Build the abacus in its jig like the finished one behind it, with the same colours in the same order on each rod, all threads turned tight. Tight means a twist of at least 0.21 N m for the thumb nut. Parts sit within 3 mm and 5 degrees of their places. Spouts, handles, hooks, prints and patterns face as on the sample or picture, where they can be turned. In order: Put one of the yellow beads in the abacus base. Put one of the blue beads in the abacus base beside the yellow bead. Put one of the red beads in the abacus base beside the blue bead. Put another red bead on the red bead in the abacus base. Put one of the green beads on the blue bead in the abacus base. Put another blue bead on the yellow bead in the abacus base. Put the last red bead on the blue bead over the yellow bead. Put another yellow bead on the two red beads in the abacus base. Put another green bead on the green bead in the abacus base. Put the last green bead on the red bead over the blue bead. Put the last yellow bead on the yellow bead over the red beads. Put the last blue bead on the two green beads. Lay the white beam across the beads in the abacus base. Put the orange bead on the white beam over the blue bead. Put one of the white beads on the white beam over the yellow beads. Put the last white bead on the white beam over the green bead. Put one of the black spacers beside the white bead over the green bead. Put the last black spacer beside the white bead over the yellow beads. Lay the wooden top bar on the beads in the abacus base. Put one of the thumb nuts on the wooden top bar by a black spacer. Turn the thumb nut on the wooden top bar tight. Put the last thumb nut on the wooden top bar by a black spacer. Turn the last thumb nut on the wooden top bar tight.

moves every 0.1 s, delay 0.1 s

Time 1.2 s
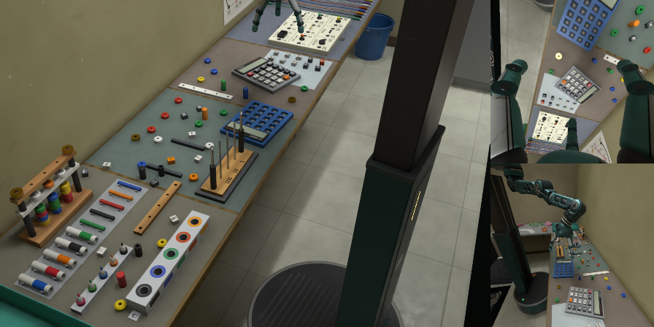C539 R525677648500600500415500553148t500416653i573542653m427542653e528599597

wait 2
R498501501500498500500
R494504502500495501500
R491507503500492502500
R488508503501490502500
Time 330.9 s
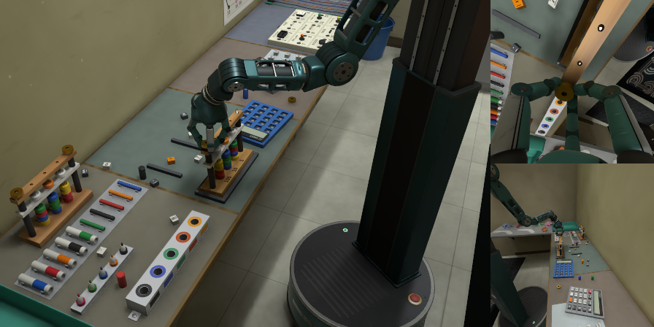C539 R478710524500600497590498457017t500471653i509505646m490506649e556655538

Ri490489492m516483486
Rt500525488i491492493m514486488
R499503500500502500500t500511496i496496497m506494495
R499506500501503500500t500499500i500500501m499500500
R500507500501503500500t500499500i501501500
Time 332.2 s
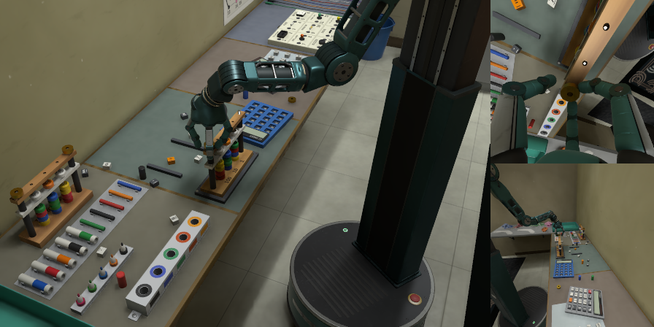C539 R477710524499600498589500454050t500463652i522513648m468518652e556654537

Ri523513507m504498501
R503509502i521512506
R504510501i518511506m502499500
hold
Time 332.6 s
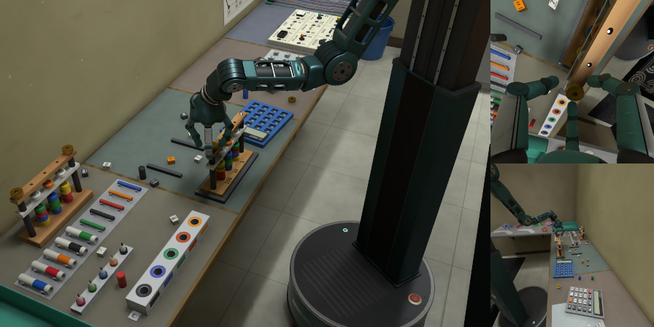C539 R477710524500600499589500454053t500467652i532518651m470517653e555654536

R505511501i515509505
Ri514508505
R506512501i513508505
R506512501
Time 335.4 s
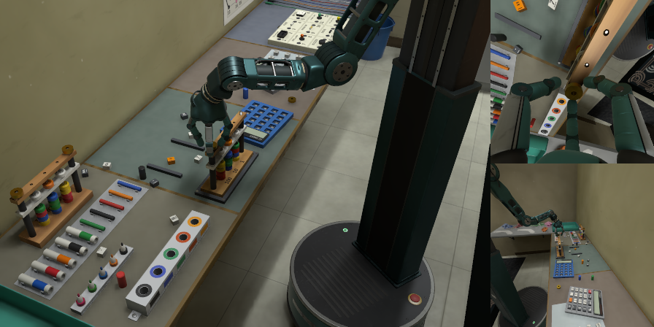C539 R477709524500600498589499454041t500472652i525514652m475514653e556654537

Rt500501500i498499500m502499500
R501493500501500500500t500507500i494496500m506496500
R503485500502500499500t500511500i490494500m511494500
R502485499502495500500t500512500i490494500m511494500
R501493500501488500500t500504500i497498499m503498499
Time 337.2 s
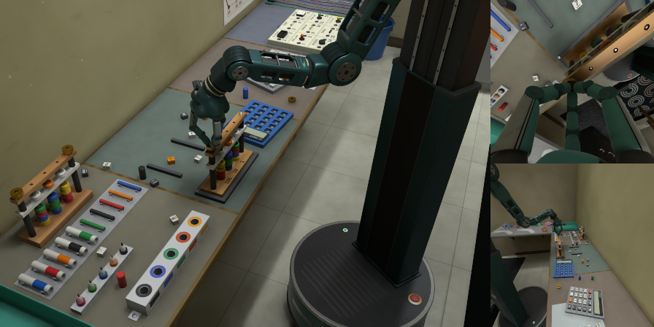C539 R478705524499600500599501485006t500488651i510506652m491505652e558655538

R500508500500554499500
R501508500500557499500t500497502m496502502
R501508500500557499500t500496502i502501502
R501508500500557499500
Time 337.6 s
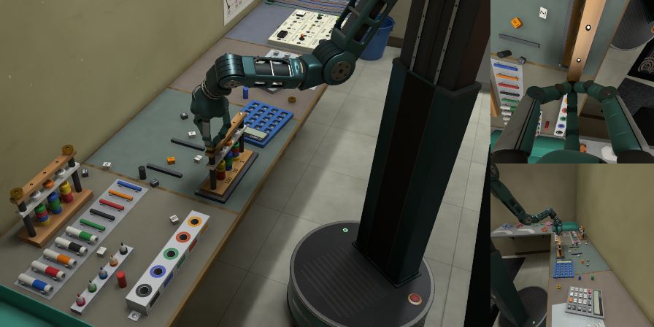C539 R478705524499600499563500422007t500489652i510506652m490506652e549650533

R501508500500557498500t500495502
R500508500500557498500m496502502
R500508500500557498500t500494503
R500508500501556499500
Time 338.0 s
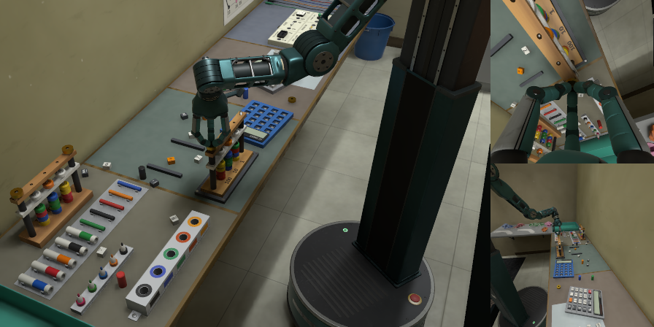C539 R478705524499600499489499401007t500489652i510506652m490506652e536639529

R500506500501546499500i503502502
R499505500500532499500t500493503
R499504500500517499500
R500504501500507499500t500493503m496503502
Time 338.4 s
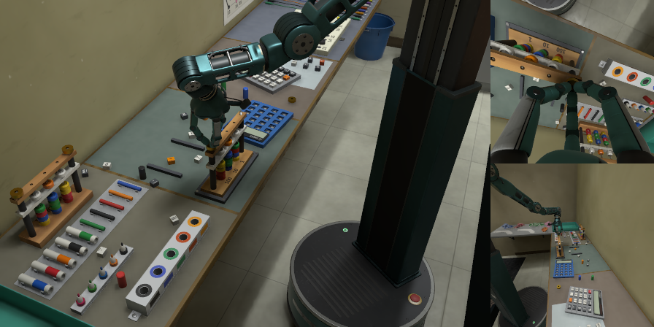C539 R477705524499600499437499422008t500488652i510506652m489506652e527631529

Ri503502502
hold
hold
R501501501501500497500
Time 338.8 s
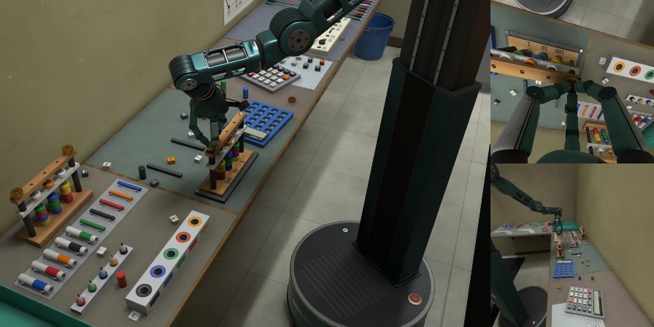C539 R477705524500600500435500424009t500487652i511506653m489507653e527630529

R501498501501499495500
R501498500501492496500i503502501
R500499500500482498500t500503499i501500500
R501500499498466499500t500505498i498499499m502499499
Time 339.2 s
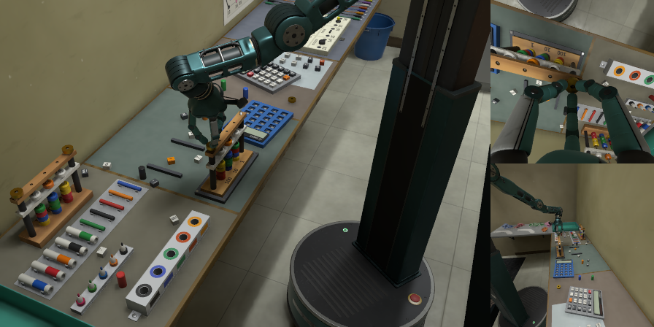C539 R478704524505600501445503417017t500482655i514508654m486508654e526628528

R501499500497453500500m503498499
R502500500498446500500i498499499
R501500500498443500500m502499499
R500500500498443500500
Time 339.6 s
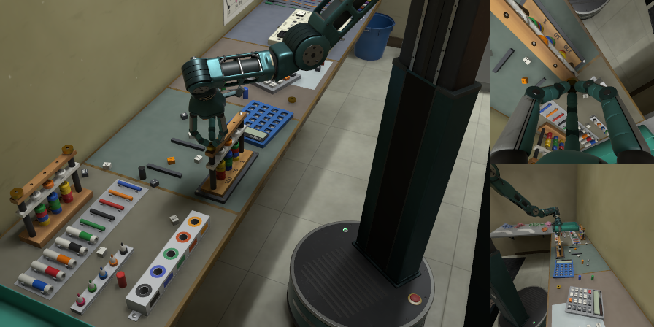C539 R478704524505600500513500401010t500487653i512507653m488507653e539642529

R500500501498444500500
R501500500498443500500
R501500501497443499500
R501500501497444499500
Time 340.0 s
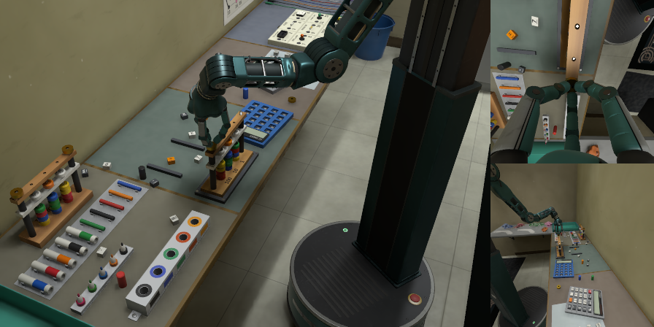C539 R478704524505600501581496441010t500487653i511507653m489506652e551652534

R500500501498446500500
R500501500498458503500
R500502501498473505500
R501502501499487504500
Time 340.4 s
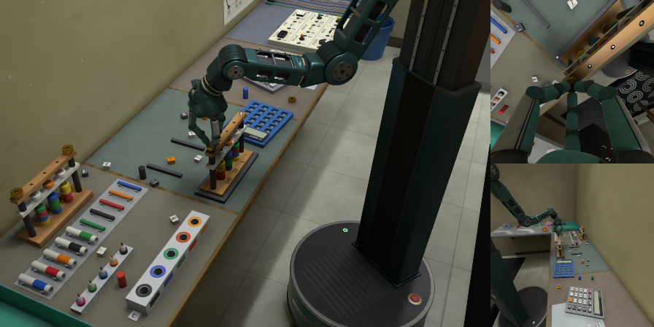C539 R478704524502600501600498497010t500487653i511507653m489506652e558656540

R500501500
hold
hold
hold
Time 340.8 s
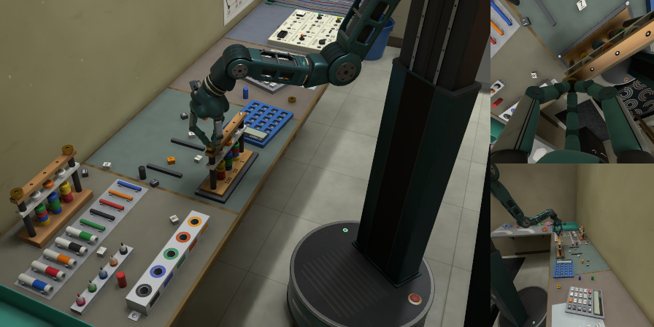C539 R478704524500600501600500501010t500487653i511507653m489506652e559656540

R500504501500508500500
R501507501499518500500
R502507500499535499500
R502507499500549499500
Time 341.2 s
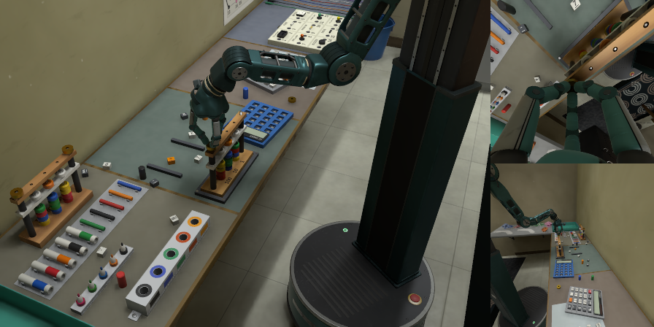C539 R478705525500600499597500476008t500487653i510506652m489506652e558655539

R500506499500557499500
R500506499500559499500
R500506499500559499500i502501501
R500506499501560499500t500500499
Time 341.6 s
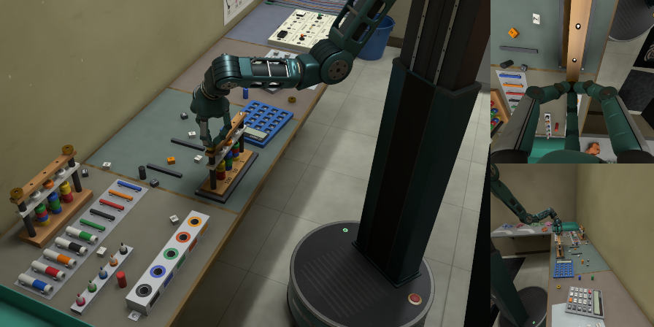C539 R478705524500600499550499413008t500487653i510506652m489506652e549650533

R500506499501559499500m499501501
R500505500501557499500i502501502
R500503500500544499500t500501500m499501502
R500501500500528499500t500502499i499499500m501499500
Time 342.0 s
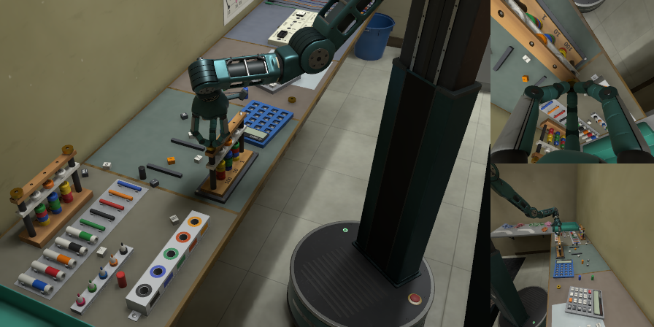C539 R478705524499600499478499403008t500487652i510506652m490506652e536640529

R500499501500507499500t500506498i495497497m506497497
R500497501500488499500t500507497i493496496m507496496
R500497499500467500500t500500501i502501501m498501501
R501499499500451500500
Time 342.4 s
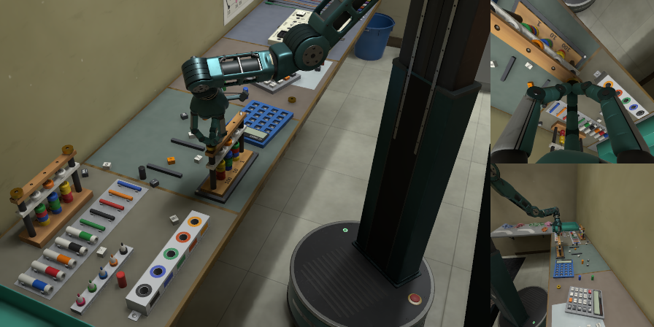C539 R478704524500600499490499401001t500491651i507504650m493504650e538641529

R502500500500443500500
R501500501500442500500t500498500
R501500501500442501500
R500500501500441501500
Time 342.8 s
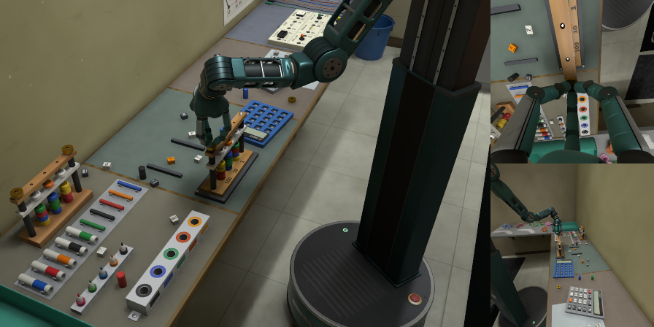C539 R478704524501600499565499424009t500487652i511506652m489506652e551651534

R500500501500441501500
R500500501500444501500
R500502500500457501500
R500504500500473501500
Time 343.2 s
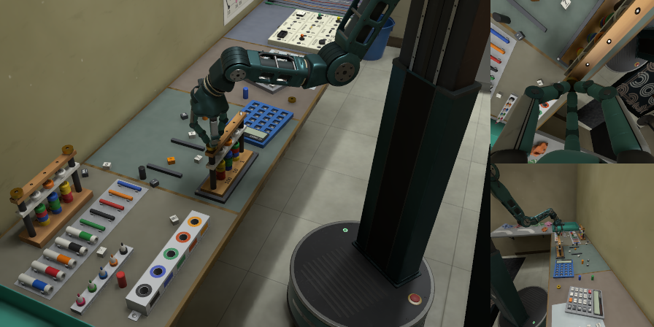C539 R478704524500600500599500489009t500487652i511506652m489506652e558656539

R500506501500494500500
R500506501500513500500
R500507500500534499500
R500507500500549499500
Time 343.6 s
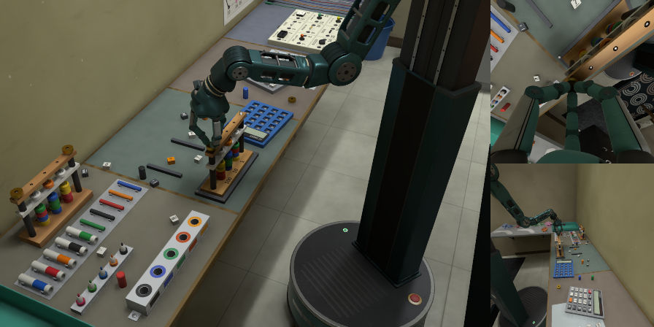C539 R478705524500600499597500477009t500487652i511506652m489506652e558655539

R500507500501558499500
R500507500501560499500t500500501
R500506500501560499500
R501506500500560499500
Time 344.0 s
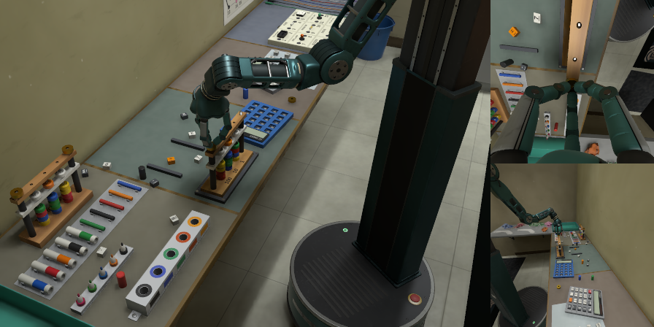C539 R478705524499600499551499414008t500488652i511506652m489506652e549650532

R501506500500560499500i501500501
R501506500500558498500t500499501
R501504500501545498500
R501501500501529499500
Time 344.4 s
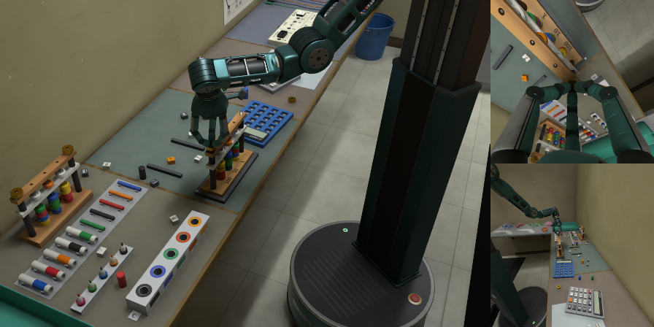C539 R478705524499600499478499402008t500488652i511506652m489506652e536639529

R501499500501508499500t500498501
R501498500500489499500t500498501
R501498500500467500500
R501498501500451501500
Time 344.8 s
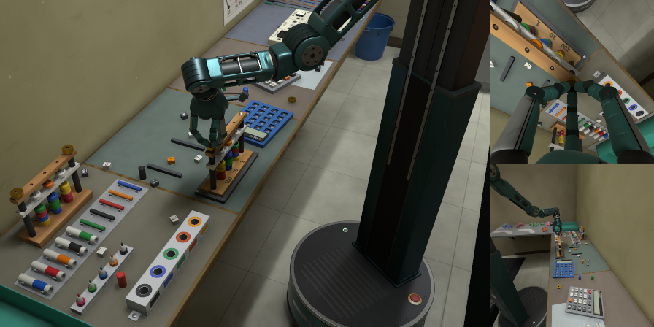C539 R478705524500600499490499401010t500487653i511507653m489506652e538641529

R502499501501443501500t500500499
R501500501501442500500t500501499
R500500500500442500500
R500500501500442500500
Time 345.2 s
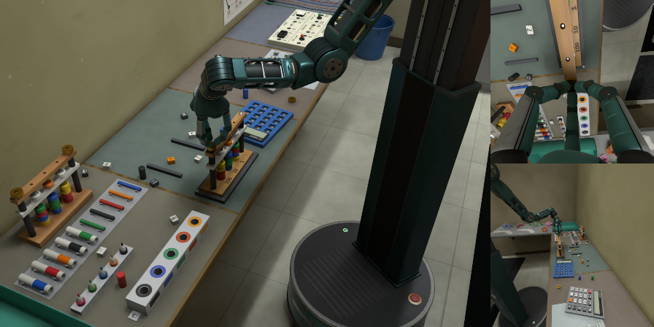C539 R478704524501600499565499424009t500487652i511507653m489506652e551651533

R500500501500442500500
R500501501500444501500
R500502501500456501500
R500504501500473501500
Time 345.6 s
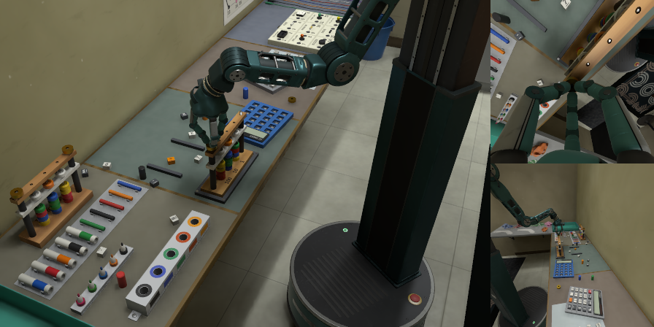C539 R478704524501600500599499489009t500487652i511507653m489506652e558656539

R500506501500494500500
R500507500500513500500
R501507500500534499500
R501507499500550499500
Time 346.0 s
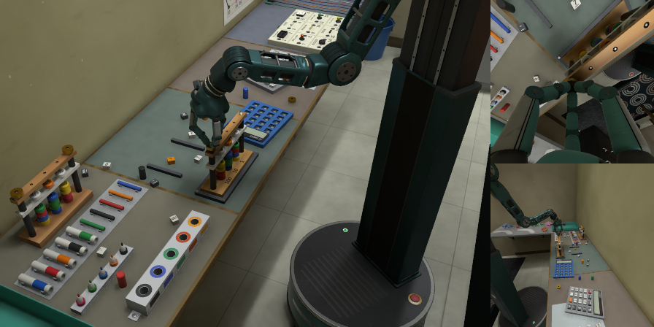C539 R478705524500600500597500477009t500487652i511506652m489506652e558655539

R500507499500558499500
R500507500500560499500
R500507500501560499500
R500506500501560499500t500499501
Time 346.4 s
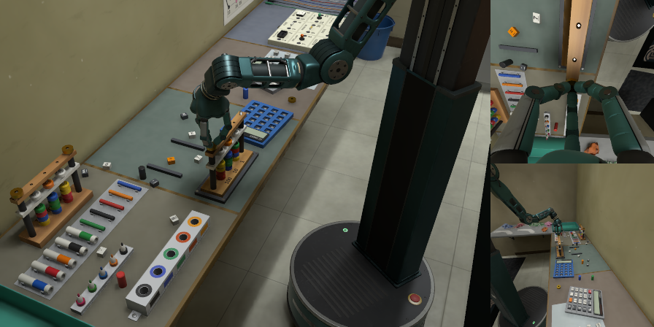C539 R478705524500600498551499414008t500488652i511506652m489506652e549650532

R500506500501560499500
R500506500501558499500
R500504500501546499500
R500502501501530499500
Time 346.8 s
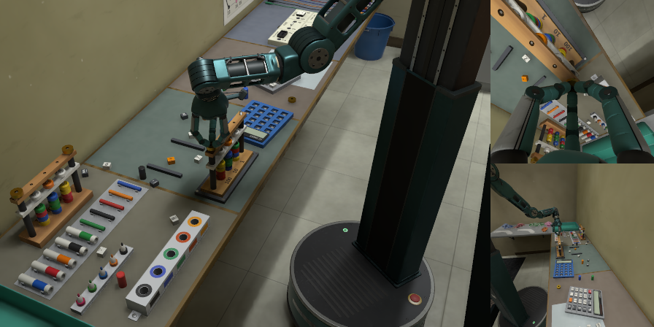C539 R478705524499600499478499402008t500488652i511506652m489506652e536639529

R500502501501515499500m499501501
hold
Rt500498502
hold
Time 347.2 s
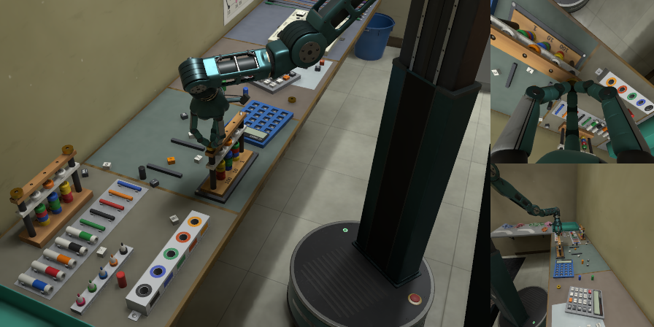C539 R478705524500600499466499406008t500488652i511506652m489506652e534637529

R501502501500500500500
R501500501500493500500t500497501
R501498500501483500500
R500498500501466500500
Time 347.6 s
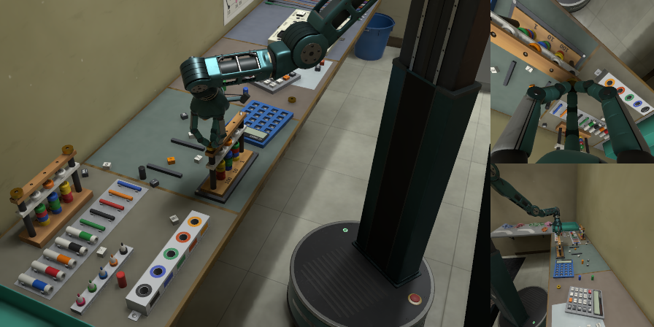C539 R478705524500600499477499403010t500487653i511507653m489507653e536640529

R500499500500451500500t500499500
R501500501500443500500t500501499m500500499
R502499501501442501500
R501500501500442501500
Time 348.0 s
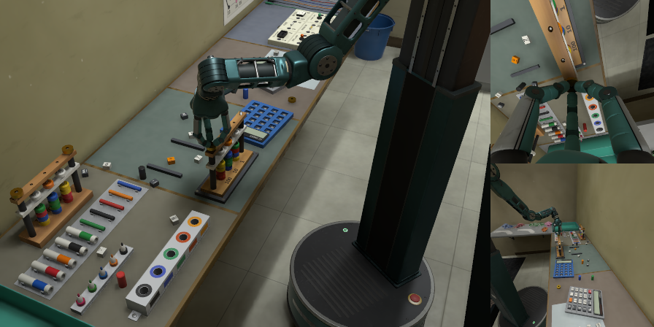C539 R478704524501600499549499413010t500486653i511507653m489507652e548649532

R500500501500442500500
R500500501500442500500
R500501501500444501500
R500502501500456501500
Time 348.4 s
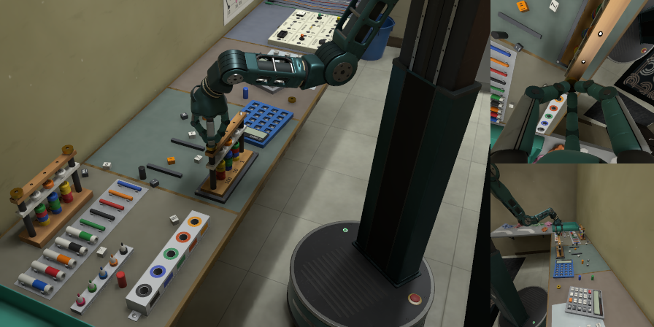C539 R478704524501600500597499475010t500487653i511507653m489507652e557655538

R500504501500473501500
R500506500500494500500
R500507500500513500500
R501507500500534499500
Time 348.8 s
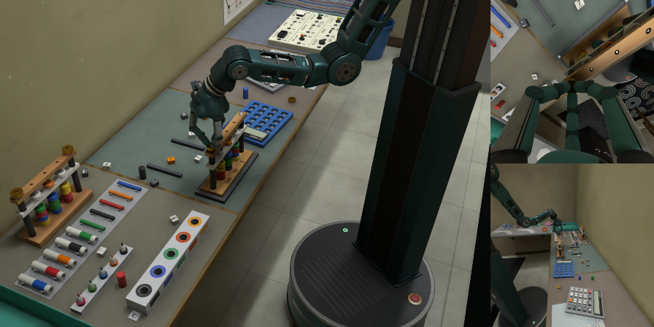C539 R478705524500600500600500491009t500487652i511506652m489507652e559656539

R501507499500550499500
R500507499500558499500
R500507499500560499500
R501506499500560499500
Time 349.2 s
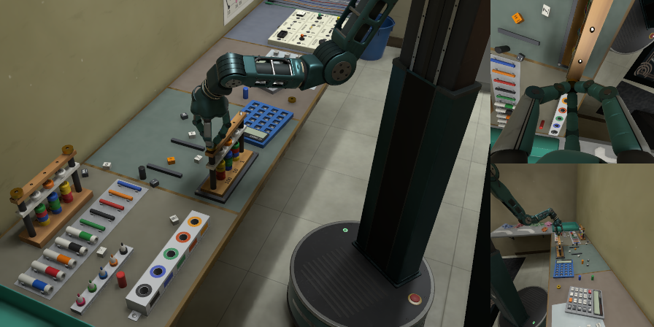C539 R478705524500600499568499426009t500488652i511507652m489507652e551652534

R500506499500560499500i500500501
R500506499501560499500
R500506500501558499500
R500504500501545499500t500499501
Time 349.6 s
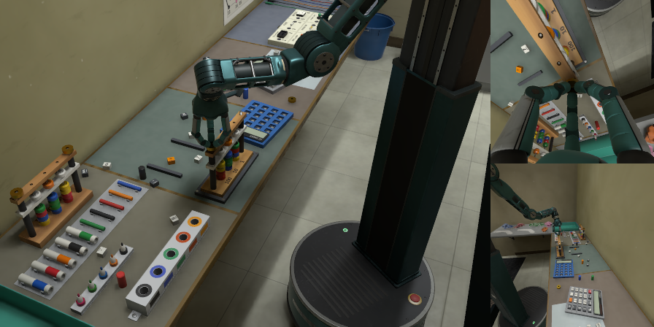C539 R478705524499600499493499400009t500488652i511506652m489507652e538642529

R500501500501529499500
R500499501501508499500
R500498501500489500500t500499501
R500498501500467501500
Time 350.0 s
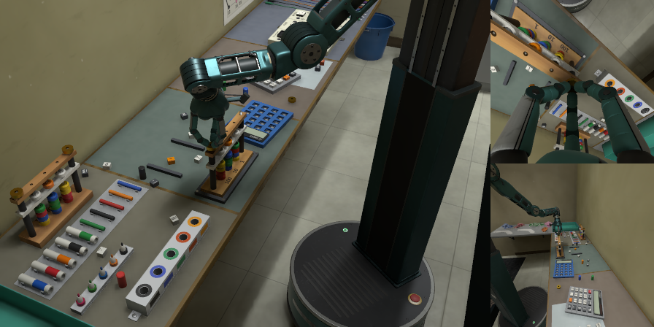C539 R478705524500600499477499403010t500487653i511506653m489507652e536639529

R501498500500451501500
R502499500501443500500t500501499i500500499
R501499501501442500500
R500500501501442500500
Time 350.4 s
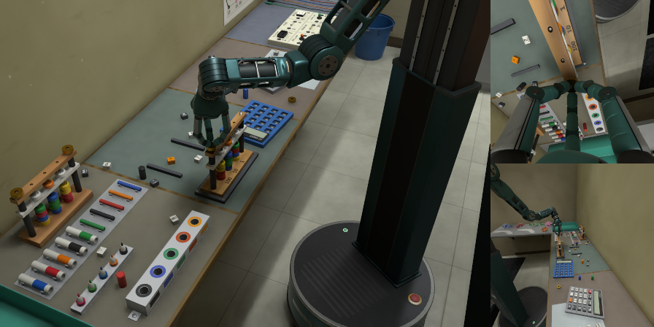C539 R478704524501600499549499413009t500487652i511506652m489507652e548649532

R500501501500442500500
R501501500500441500500
R501500501500444501500
R500501501500457501500
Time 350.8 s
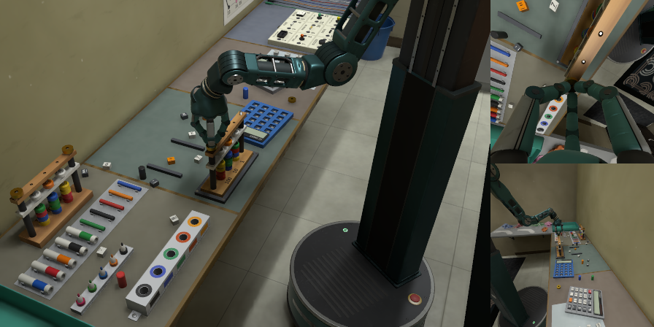C539 R478704524501600500597499476009t500487652i511506652m489507652e558655538

R499504501500473501500
R499506501500494500500
R500507500500513500500
R501506500500534499500m500500501
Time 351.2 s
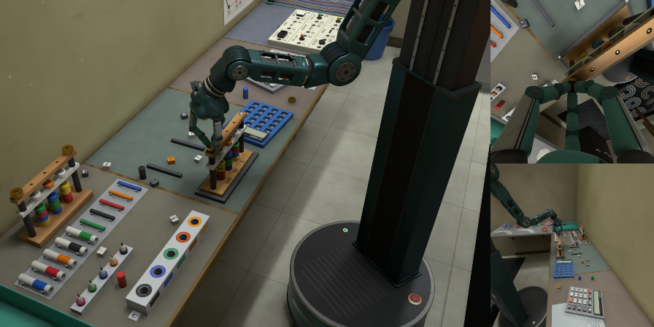C539 R478705524500600500600500491009t500488652i511506652m489506652e559656539

R501506500500550499500t500499501i500500501
R501506500500558499500t500499501
R501506500500560499500
R501506500500560499500
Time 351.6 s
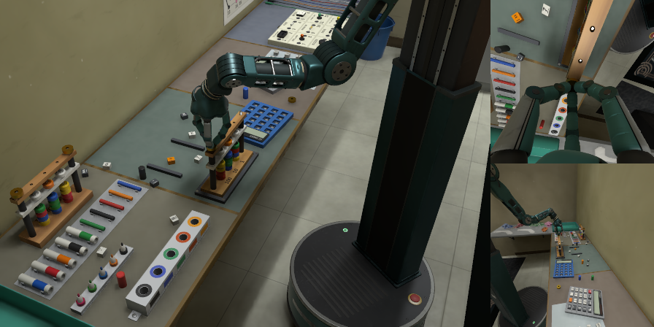C539 R478705524500600499567499426008t500488652i511506652m489506652e552652534

R501506500501560499500t500498501
R500506500501560499500
R500506500501558499500
R501504501501545499500
